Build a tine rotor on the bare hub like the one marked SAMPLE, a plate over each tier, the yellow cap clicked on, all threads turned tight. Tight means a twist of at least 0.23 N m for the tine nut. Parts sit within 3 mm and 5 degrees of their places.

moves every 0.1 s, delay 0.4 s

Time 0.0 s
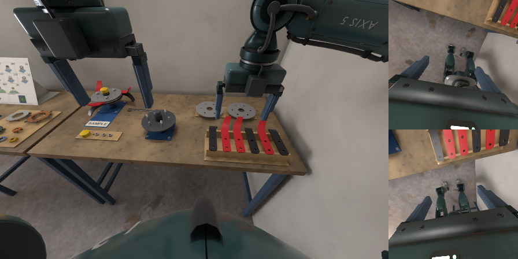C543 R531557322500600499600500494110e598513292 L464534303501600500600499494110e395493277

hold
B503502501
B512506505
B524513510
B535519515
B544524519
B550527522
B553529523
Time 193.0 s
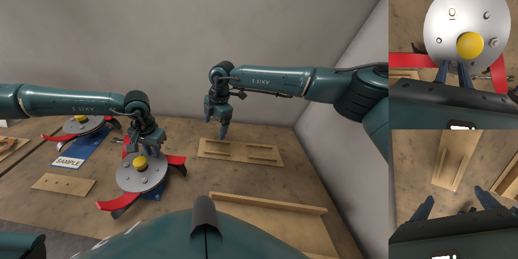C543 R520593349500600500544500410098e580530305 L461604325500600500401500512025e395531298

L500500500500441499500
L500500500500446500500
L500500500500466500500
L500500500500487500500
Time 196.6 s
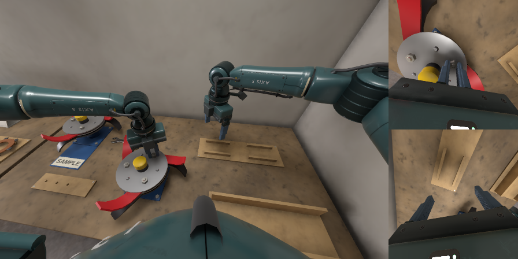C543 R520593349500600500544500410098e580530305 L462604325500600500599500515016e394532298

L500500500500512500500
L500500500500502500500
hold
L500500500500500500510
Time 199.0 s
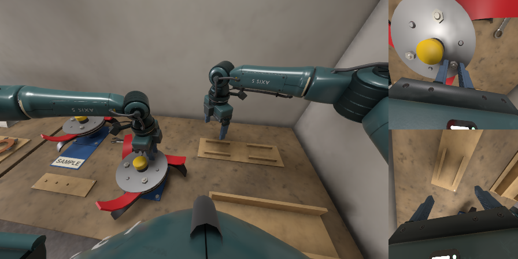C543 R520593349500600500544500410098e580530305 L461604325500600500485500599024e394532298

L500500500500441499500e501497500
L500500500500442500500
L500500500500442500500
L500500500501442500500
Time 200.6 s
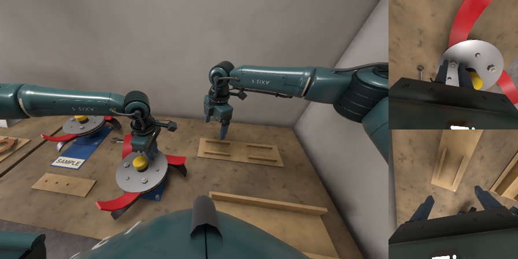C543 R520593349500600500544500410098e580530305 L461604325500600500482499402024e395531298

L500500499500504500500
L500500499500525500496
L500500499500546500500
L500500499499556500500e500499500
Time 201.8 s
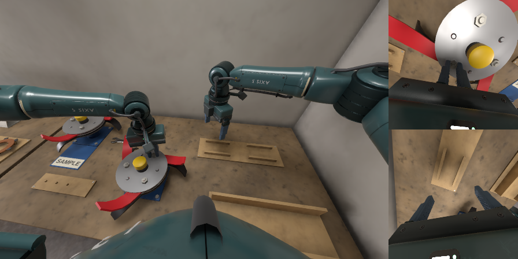C543 R520594349500600500544500410098e580530305 L461604325500600501400500505016e394531298

L498500499499559501500
L498500499499559501500
L498500499499559501500e500499500
L498500499499559501500
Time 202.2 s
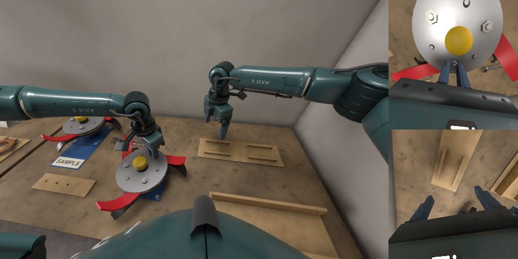C543 R520594349500600500544500410098e580530305 L462604325500600500439500579016e395532298

L498500499499559501500
L498500499499559501500
L498500500500558501500e501497500
L498500500500558501500
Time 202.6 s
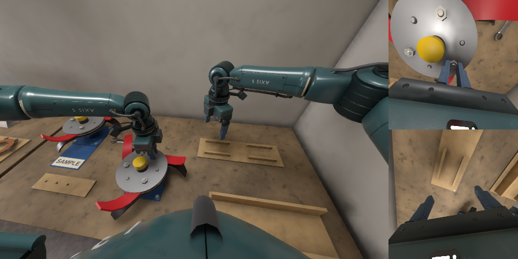C543 R520594349500600500544500410098e580530305 L462605325500600500522500597016e394532298

L499500500499559501500
L499500500499558501500
L499500500499559501500
L499500500500558500500e501497500
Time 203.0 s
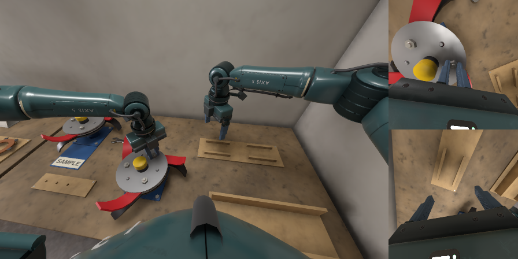C543 R520594349500600500544500410098e580530306 L462605325500600501589499545016e394531298

L499500500500554500500
L499500500500534501500
hold
hold
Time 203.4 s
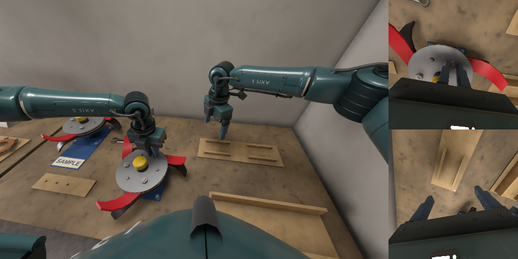C543 R520593349500600500544500410098e580530305 L461605325501600500592499461016e394532298

L500500500500500500500
hold
hold
L499500500500500500510
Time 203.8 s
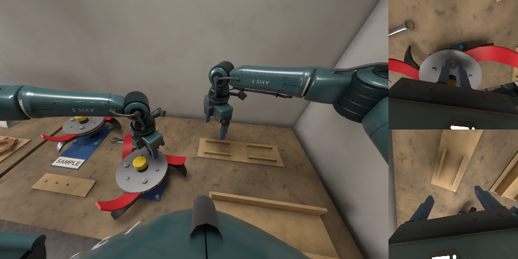C543 R520593349500600500544500410098e580530305 L461605325500600500576500435016e394532298

L499500500500500500508
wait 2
L501500500500496500500
L501500500500476500500
L500500500500454500500
L500500500500444500500
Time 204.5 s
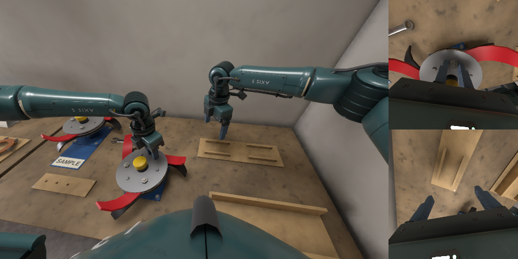C543 R520593349500600500544500410098e580530305 L461605325500600500576500435024e394532298

L500500500501441500500e500498500
L500500500501442500500
L500500500500443499500
L500500500500441499500e501498500
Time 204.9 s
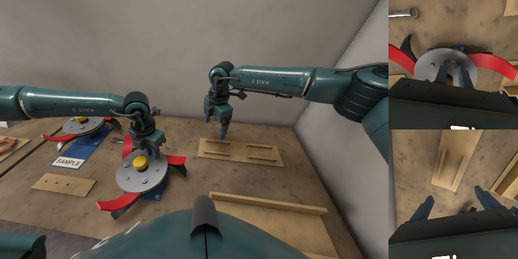C543 R520593349500600500544500410098e580530305 L461605325500600500597500475024e394532298

L500500500500441500500
L500500500501441500500
L500500500501442500500
L500500500500442500500
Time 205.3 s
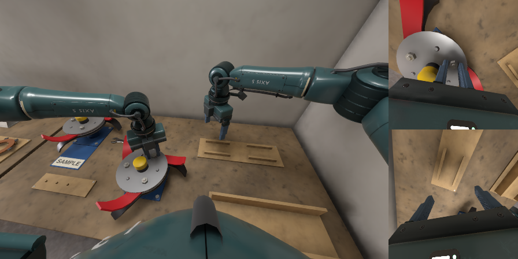C543 R520594349500600500544500410098e580530305 L461605325500600500582500558024e394532298

L500500500500442500500e502498501
L500500500501442500500
L500499500501442499500
L500500500500442499500e500500500
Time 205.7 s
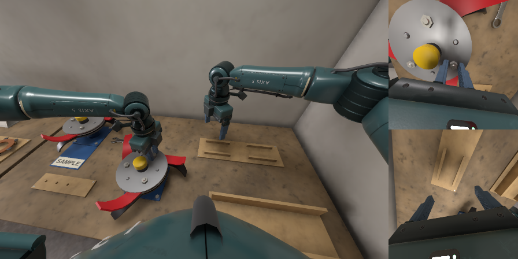C543 R520593349500600500544500410098e580530305 L461605325500600500507500600024e394532298

L500500500500442500500
L500500500500441500500
L500501500501442500500e500499500
L500500500501443500500
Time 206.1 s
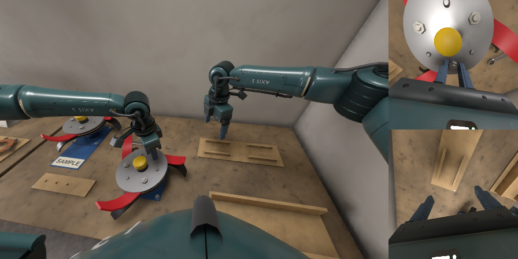C543 R520593349500600500544500410098e580530305 L461604325500600500428500570024e394532298

L500499500500443500500
L500500499500441500500e500498500
L500500500500441500500
L500500500501441500500
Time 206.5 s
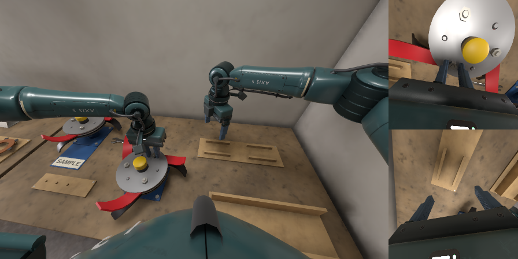C543 R520594349500600500544500410098e580530305 L461605325500600500401500490024e395532298

L500500500501446500500
L500500500500466500500e500498500
L500500500500488500500
hold
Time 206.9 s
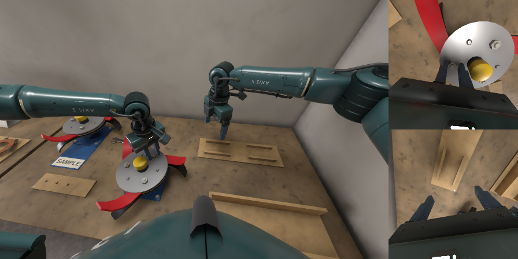C543 R520594349500600500544500410098e580530305 L461605325500600500444500417024e395532298

hold
L500500500500500500489
hold
hold
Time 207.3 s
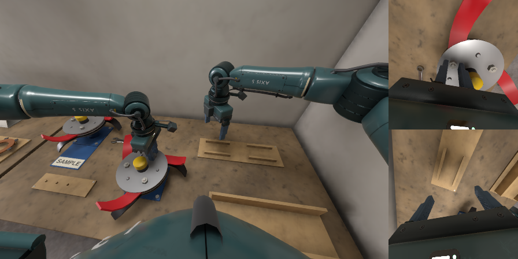C543 R520594349500600500544500410098e580530305 L461605325500600500482500402024e395531298

hold
L500500499499505500500
L500500499499525500496
L500500499499546500500
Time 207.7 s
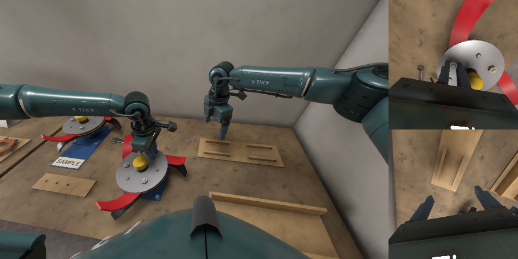C543 R520594349500600500544500410098e580530305 L461605325500600500482500402016e395531298

L500500499499556500500e500499500
L500500499499558500500
L500500499499558500500
L499500498499559500500
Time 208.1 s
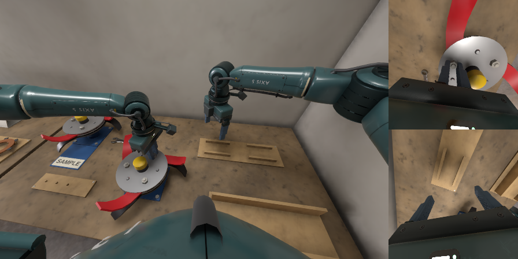C543 R520594349500600500544500410098e580530305 L461605325500600500449500414016e395532298

L499500498500558501500e501498500
L499500498500559501500
L499500498499559501500
L499500498499559501500
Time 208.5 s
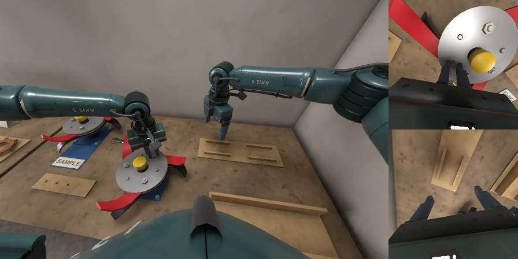C543 R520594349500600500544500410098e580530305 L461605325500600500401500483016e394532298

L499500498499559501500e500499500
L498500499499559501500
L498500499499559501500
L498500499499559501500
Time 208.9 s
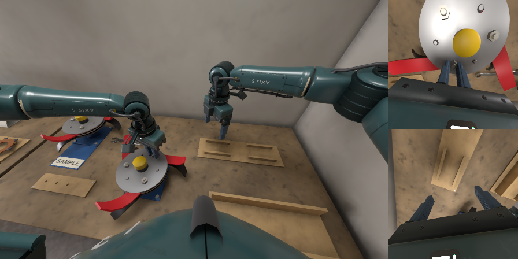C543 R520593349500600500544500410098e580530305 L462605325500600501424500564016e394532298

L498500499499559501500e500498500
L498500499500558501500
L498500499500558501500
L498500500499559501500
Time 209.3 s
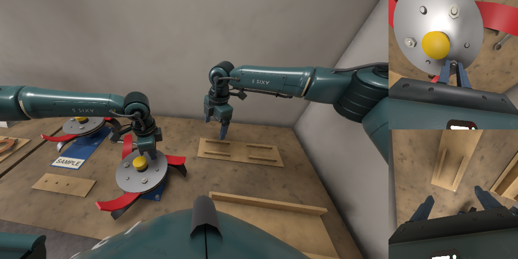C543 R520594349500600500544500410098e580530305 L462605325501600500501500600016e394532298

L498500500499559501500e500499500
L498501500500559501500
L499501500500559501500
L499500500500558501500e502498501
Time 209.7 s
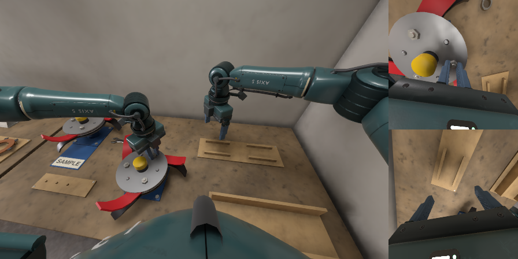C543 R520594349500600500544500410098e580530305 L462605325501600500577499564016e394533298

L499500500500558501500
L499500500500554501500
L499500500500534501500
L499500500500513500500
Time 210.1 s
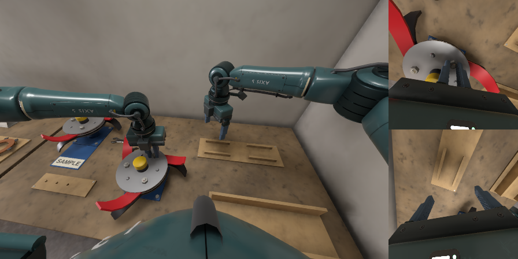C543 R520594349500600500544500410098e580530305 L462605325501600500598499482016e394532298

hold
hold
L500500500500500501510
L500500500500500501508
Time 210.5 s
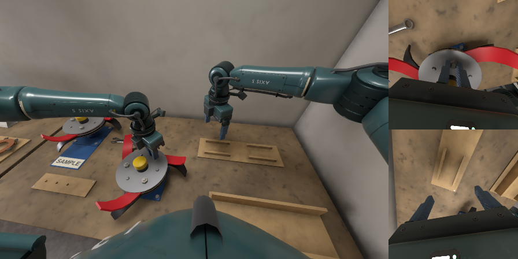C543 R520593349500600500544500410098e580530305 L461605325500600500576500435016e394532298

hold
L500500500
L500500500500496499500
L500500500500475499500
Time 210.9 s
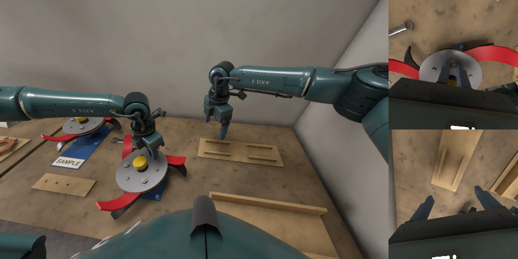C543 R520593349500600500544500410098e580530305 L461605325500600500576500435024e394532298

L500500500500453500500e502498501
L500500500500444500500
L500500500500442500500
L500500500500442500500
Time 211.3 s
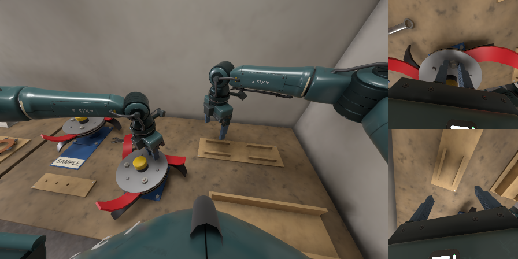C543 R520593349500600500544500410098e580530305 L461605325500600500585500447024e394533298

L500500500501442500500e500498500
L500500500501442500500
L500500500501442499500
L500500500500442499500e501498500
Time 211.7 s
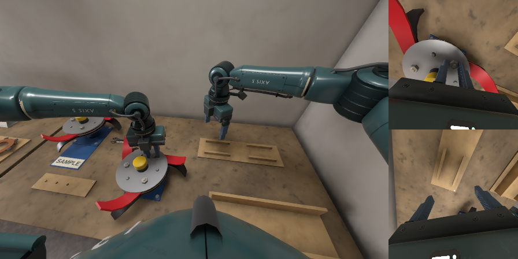C543 R520593349500600500544500410098e580530305 L461605325500600500595500530024e394532298

L500500500500442500500
L500500500500442500500
L500500500501442500500
L500500500501441500500e500498500
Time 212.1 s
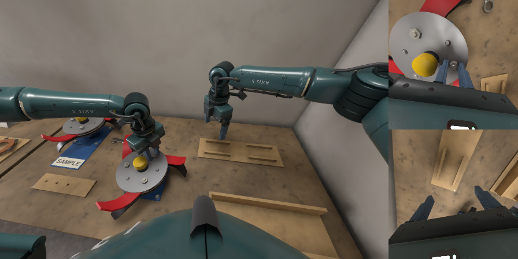C543 R520594349500600500544500410098e580530305 L461605325500600500539500592024e394532298

L500500500500442500500
L500500500500442499500
L500500500501442500500
L500500500501441500500e502498501
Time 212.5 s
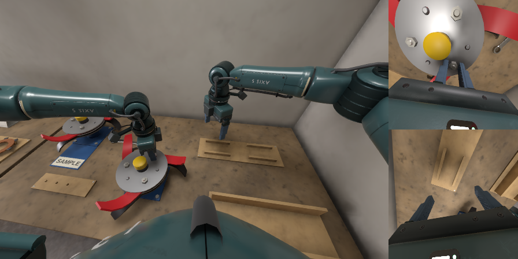C543 R520593349500600500544500410098e580530305 L461605325500600500455500589024e395531298

L500500500500442500500
L500500500500441499500
L500500500500441500500
L500500500500442500500e500497500
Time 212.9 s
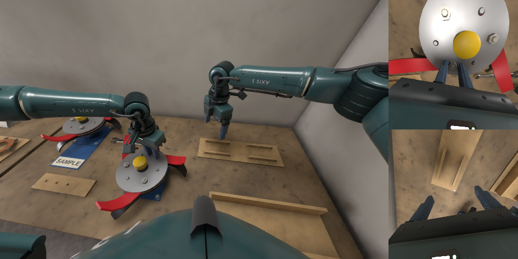C543 R520593349500600500544500410098e580530305 L461605325500600500403499523024e395532298

L500500500501442500500
L500500500501441500500
L500500500500445500500
L500500500500466500500
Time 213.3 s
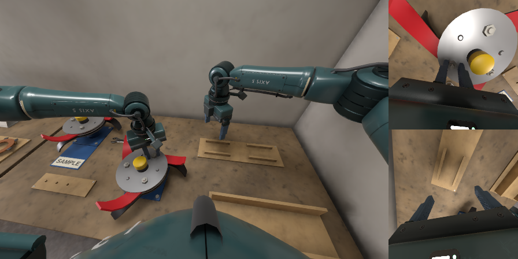C543 R520593349500600500544500410098e580530305 L461605325500600499420500440024e395532298

L500500500500488500500
hold
hold
L500500500500500500486
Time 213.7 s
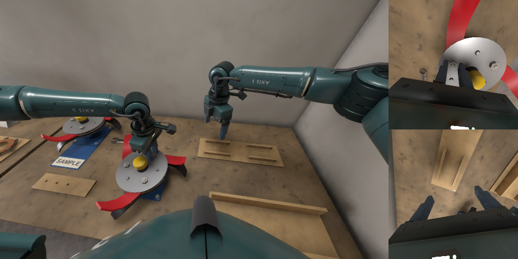C543 R520594349500600500544500410098e580530305 L461605325500600500480500402024e395532298

hold
hold
hold
L500500499500513500500
L500500499500535500493e501496500
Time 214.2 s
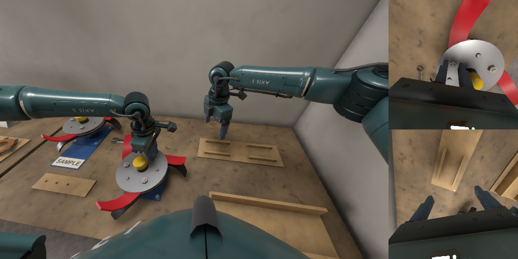C543 R520593349500600500544500410098e580530305 L461605325500600500482500402018e394532298

L500500499499550500500
L500500498499556500500
L500500498499557501500
L500500498499557501500
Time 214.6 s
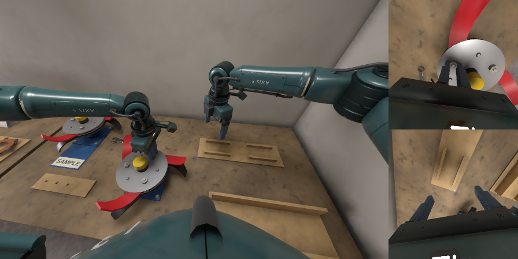C543 R520594349500600500544500410098e580530305 L461605325500600500468500405016e395531298

L499500498499556501500e500498500
L499500498499557501500
L499500498499557501500
L499500498499557501500
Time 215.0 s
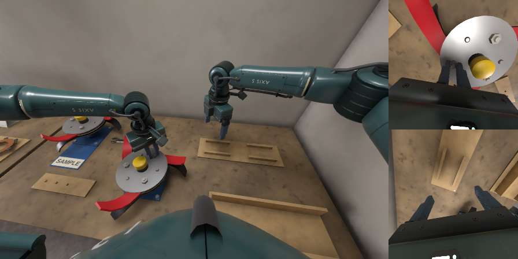C543 R520593349500600500544500410098e580530305 L461605325500600500409500459016e395532298

L498500498499557501500e500499500
L498500498499557501500
L498500498499556501500
L498500498500557501500e501498500
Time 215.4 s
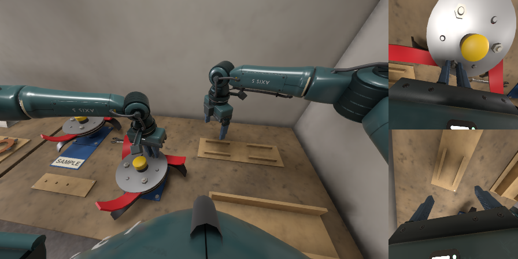C543 R520593349500600500544500410098e580530305 L462605326501600501408500540016e394532298

L497500499500557502500
L497500499500557502500
L497500499500557501500
L497500499500557501500
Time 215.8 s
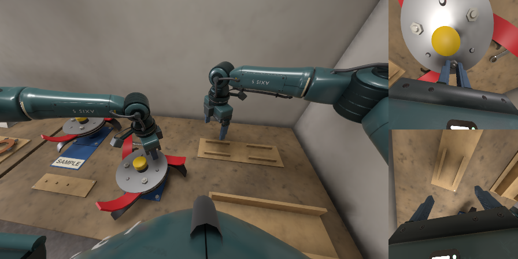C543 R520594349500600500544500410098e580530305 L462605325501600500469500595016e394532298

L497500500500556501500e501498500
L498500500500556502500
L498500500500556502500
L498500500500556501500
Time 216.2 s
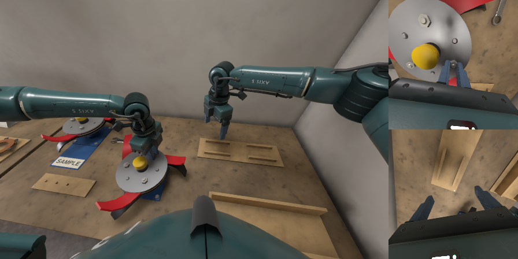C543 R520594349500600500544500410098e580530305 L462605325501600500551499586016e394533298

L498500500500550501500e500499500
L499500500500540501500
L499500500500530501500
L499500500500522501500
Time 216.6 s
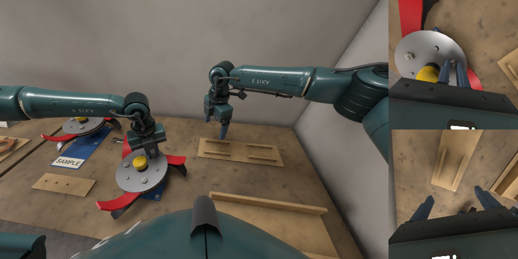C543 R520593349500600500544500410098e580530305 L462605325501600500598499520016e394532298

L499500500500514501500
L499500500500507500500
hold
hold
